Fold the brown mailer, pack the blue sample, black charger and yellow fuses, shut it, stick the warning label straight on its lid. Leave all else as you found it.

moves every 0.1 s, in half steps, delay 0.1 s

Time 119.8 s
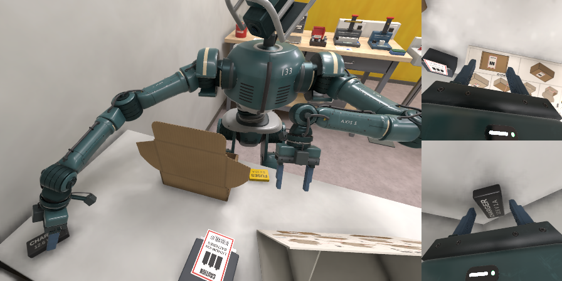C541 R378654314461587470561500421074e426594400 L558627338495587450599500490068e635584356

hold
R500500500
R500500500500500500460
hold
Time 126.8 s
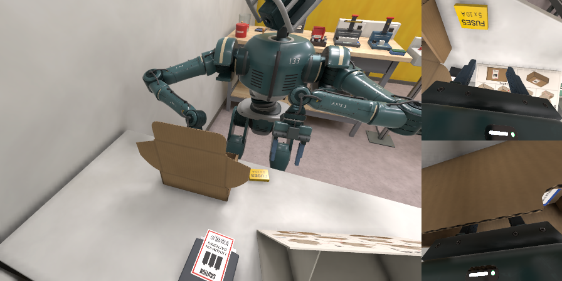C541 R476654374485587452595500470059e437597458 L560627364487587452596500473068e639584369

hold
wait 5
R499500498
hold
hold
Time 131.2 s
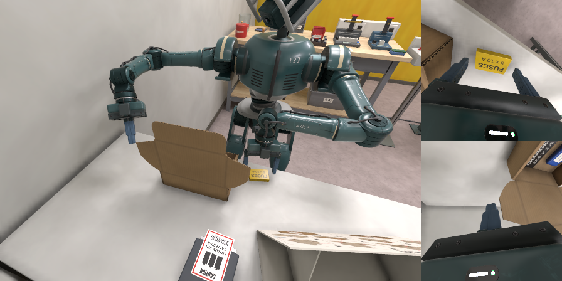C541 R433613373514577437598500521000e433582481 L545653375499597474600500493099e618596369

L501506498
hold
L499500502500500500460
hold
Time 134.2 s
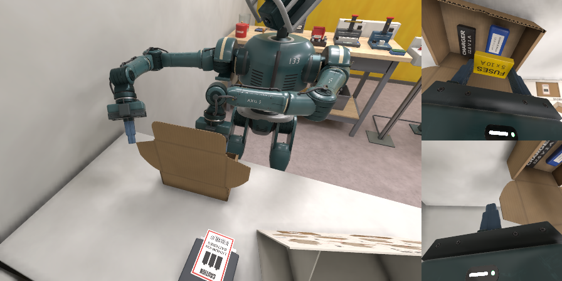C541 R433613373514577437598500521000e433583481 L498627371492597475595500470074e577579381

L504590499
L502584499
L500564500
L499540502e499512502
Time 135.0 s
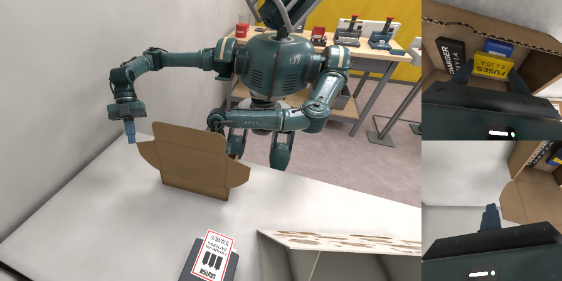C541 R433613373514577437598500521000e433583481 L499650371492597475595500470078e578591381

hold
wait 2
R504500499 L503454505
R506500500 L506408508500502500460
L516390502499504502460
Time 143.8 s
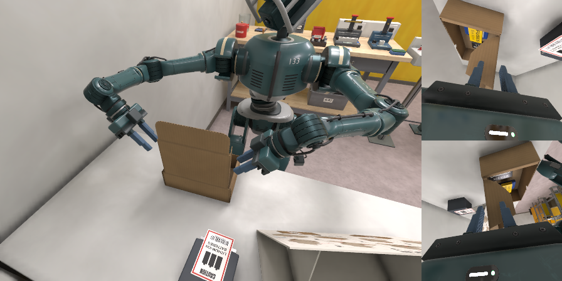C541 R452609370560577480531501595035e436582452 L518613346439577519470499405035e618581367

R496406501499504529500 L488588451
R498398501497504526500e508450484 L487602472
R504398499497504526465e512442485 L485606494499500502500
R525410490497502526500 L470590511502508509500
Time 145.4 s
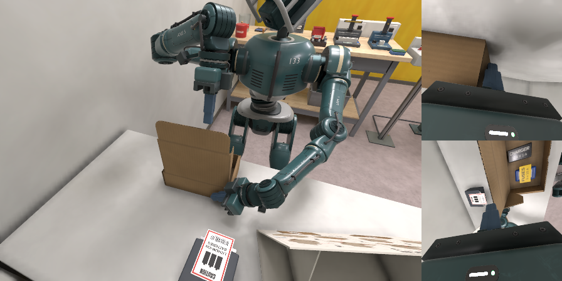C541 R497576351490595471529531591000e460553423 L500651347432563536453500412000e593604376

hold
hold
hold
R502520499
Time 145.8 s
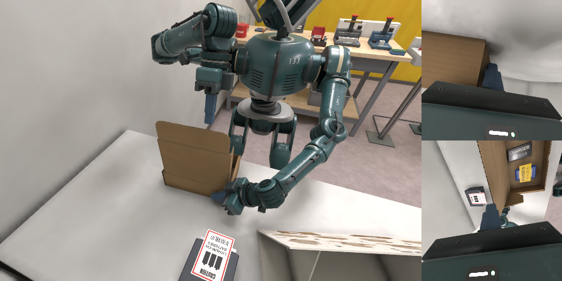C541 R497576351491595471529531591000e460553423 L500651347432564536453500412000e593604376

R507536498500498500500
R510534509
R510518523
R511512536
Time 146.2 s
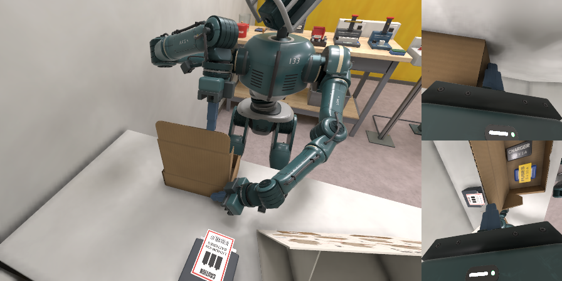C541 R498581353491595470528531591000e459556423 L500651347432564536453500412000e593604376

R514518541
R514526541498500499500
R513534538496498501500
R512542534493498502500 L500502500
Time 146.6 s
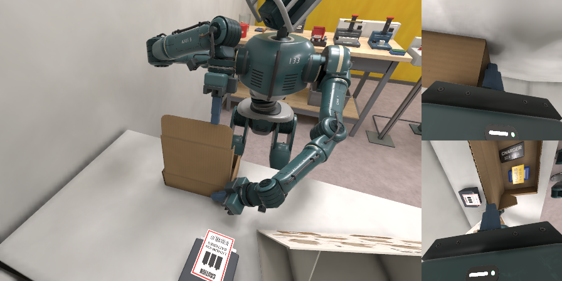C541 R501583361490594467528534590000e455557426 L500651347432564536453500412000e593604376

R511552530493500504500
R508560523491500504500e478520519
R507556520489498503500e480518520
R506552516489498503500
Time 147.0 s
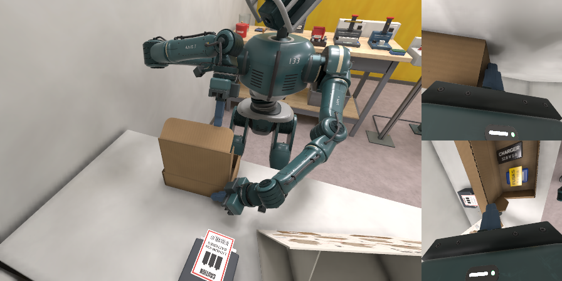C541 R503591368487590459527543586000e450560431 L500651347432564536453500412000e593605376

R505552512487500503500
R503552505486500505500
R500552500486500505500
R498550491489500503500
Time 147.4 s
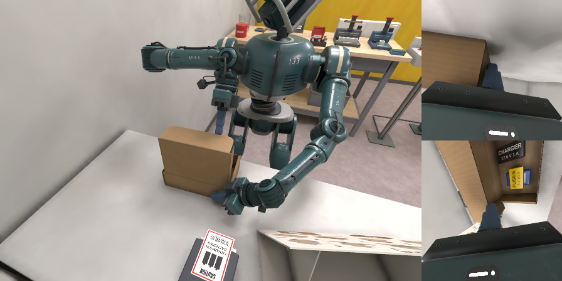C541 R504601370484585450525553581000e447565433 L500651347432564536453500412000e593605376

R497546487491500502500
R497530489
R499508498500498500500
R502474507507498498500
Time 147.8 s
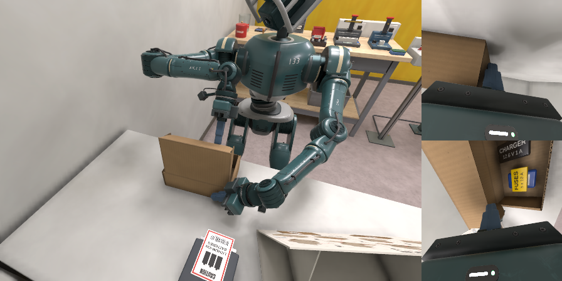C541 R503609368483582445524557578000e446569433 L500651347432564536453500412000e593605376

R503446511513500497500
R503434505518500494500
R499432496520500493500e517460492
R497432489519500492500
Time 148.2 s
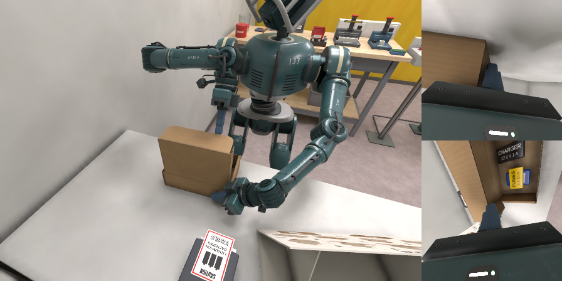C541 R504598370486588454526548584000e448565433 L500651347432564536453500412000e593605376

R494434482516500494540
R494450476514500495540
R491468471511500499540
R490490468506500500539
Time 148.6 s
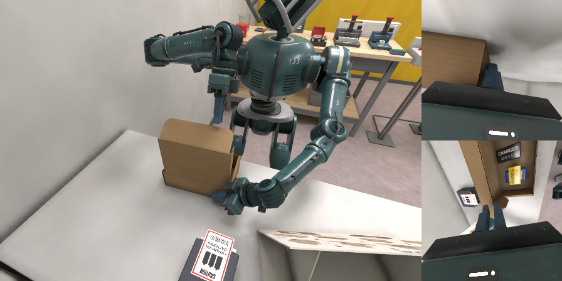C541 R503585366490593465527537589016e452558430 L500651347432564536453500412000e593605376

R490504468504500499500
R488510468504500499500
R488510466502500499500
R490510466502500499500
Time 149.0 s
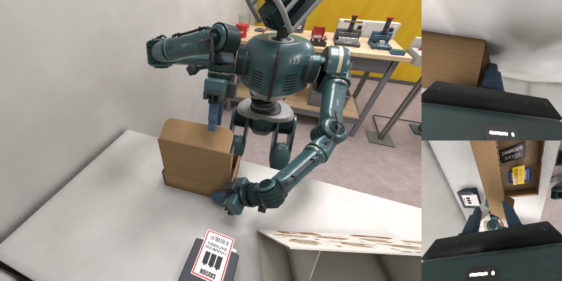C541 R500586359490595469527533590050e455558426 L500651347432564536453500412000e593605376

R491510471502500499500
R494506482
hold
R500500500
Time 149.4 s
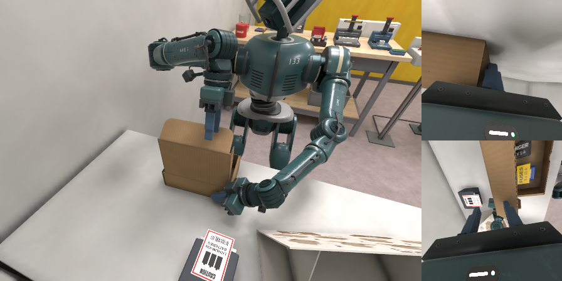C541 R499587353491595470528531591050e457559424 L500651347432564536453500412000e593605376

hold
R500504500
R499518502
R501532504502502501495
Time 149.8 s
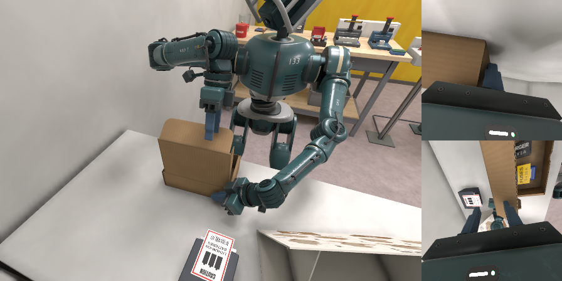C541 R499588354491595470528531591050e457560424 L500651347432564536453500412000e593605376

R503536511e490510506
R506538516500500500500e487510509
R506538516
R505540514500500500497
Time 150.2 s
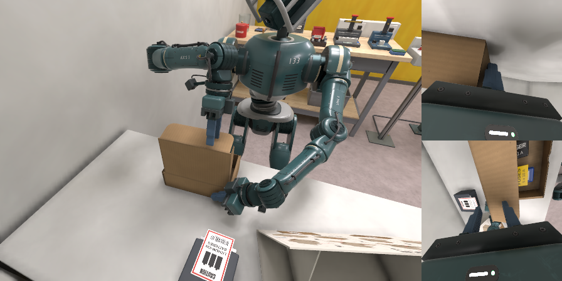C541 R500596356491595471528531591045e455562425 L500651347432564536453500412000e593604376

R502538509
R502538509500500500497
R508536523
R514534541
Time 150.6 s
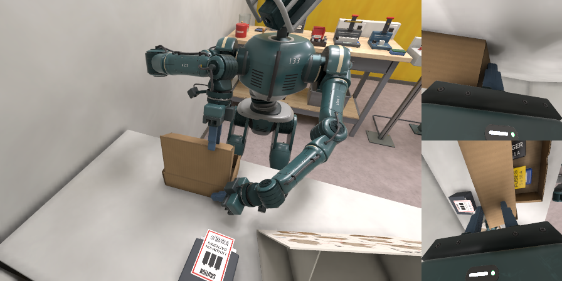C541 R500603359491595470529531591039e453565426 L500651347432564536453500412000e593604376

R514534547
R515538545498500499500
R514542543495500503500
R512546540491500504500
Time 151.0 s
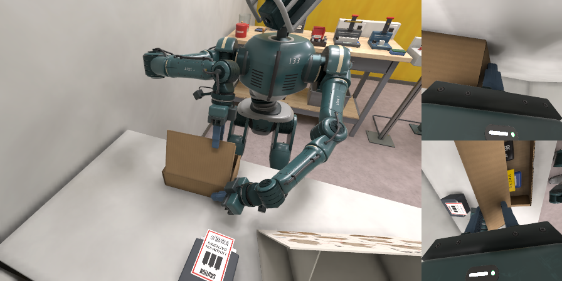C541 R504609369490594469528533590040e449569429 L500651347432564536453500412000e593604376

R511552536489500503500e485518517
R509556529487500503504e488516515
R507558522486500505500e492524508
R505556520488500505505e495530503
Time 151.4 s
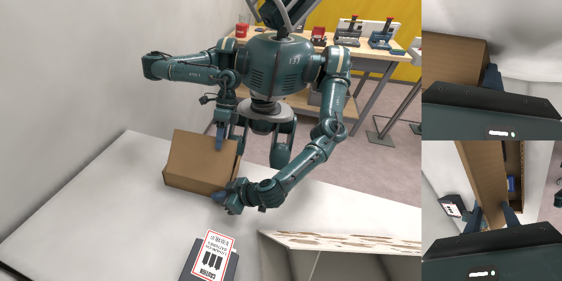C541 R506619376487590459527543586045e446572433 L500651347432564536453500412000e593605376

R503560513489500503500e495530503
R500558506491500502500
R500540500
hold
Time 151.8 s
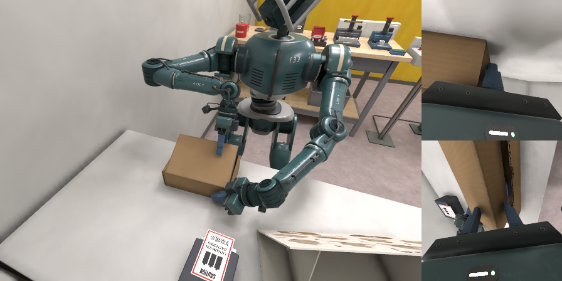C541 R507630380486587453526550583050e445578433 L500651347432564536453500412000e593604377

R497504495500500500500
hold
hold
R499500498511500497500
R498498499520500493500
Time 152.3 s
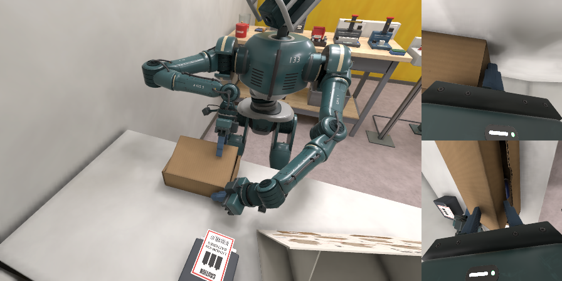C541 R507631379486587452526550583050e445579433 L500651347432564536453500412000e593604377

R498496499525500492500
R498496499527500493500
R498498499529502491500
R498498499527502491516
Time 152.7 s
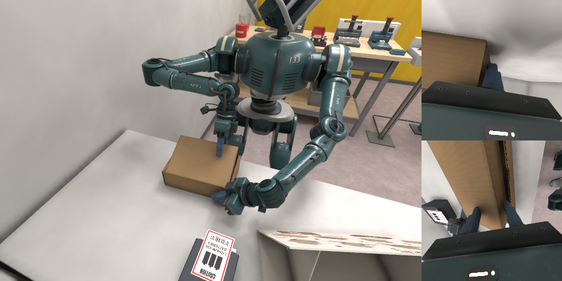C541 R507630380490594468527534590050e446577433 L500651347432564536453500412000e593604377

R501500504520500493500
R503502511513500497528
R506504518
R506508518
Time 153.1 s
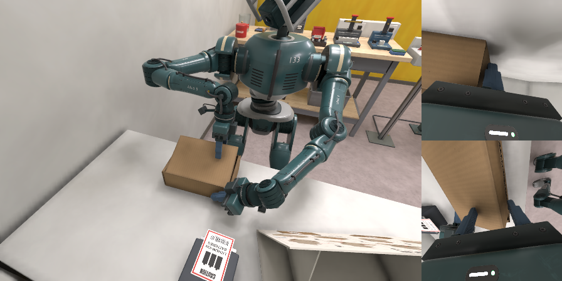C541 R507630382495598483529518594072e447577431 L500651347432564536453500412000e593604377

R504518516
R503526511502500499500
R502530507
R501530504
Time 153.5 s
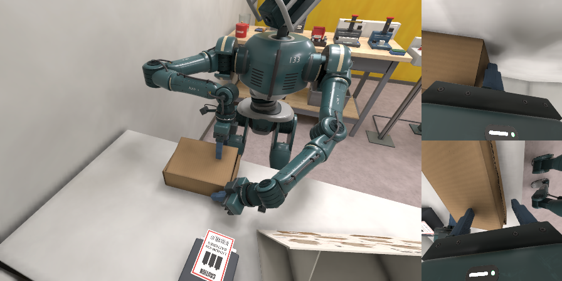C541 R508633385495598483529518594083e446579432 L500651347432564536453500412000e593604377

R501530502500500500500
R499526502
R499516502
hold
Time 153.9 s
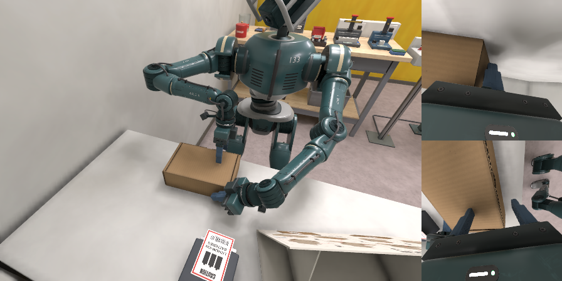C541 R509639385495598483529518594083e446582432 L500651347432564536453500412000e593604377

hold
L494458490
L490416483
L495398488
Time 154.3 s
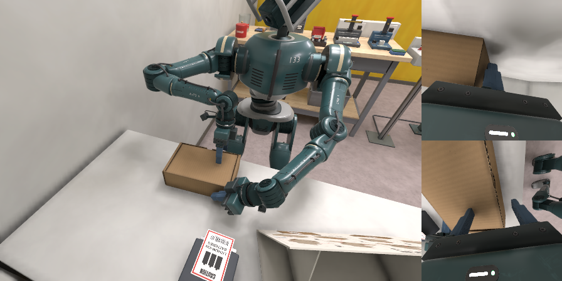C541 R509640385495598482529518594083e446582432 L500648347432564536453500412000e593602376

R500500500502500501464 L504408501
R499476496 L519436507501486496500e565474472
R498448491 L532466511504470493500
R497434481499500498500 L542484513504462493500
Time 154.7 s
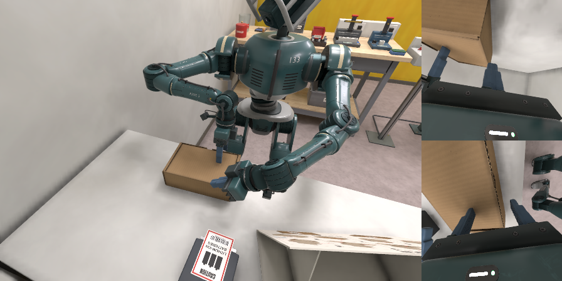C541 R508638385495598483529518594074e446581432 L501630346431565533457500410000e599594372

R487448447491496496500e499472502 L548488515504456491500
R475468413482494491500 L553494518507448489500
R470484395476494490500 L556498521507444489500
R469490390474494489500 L558498522507442487500
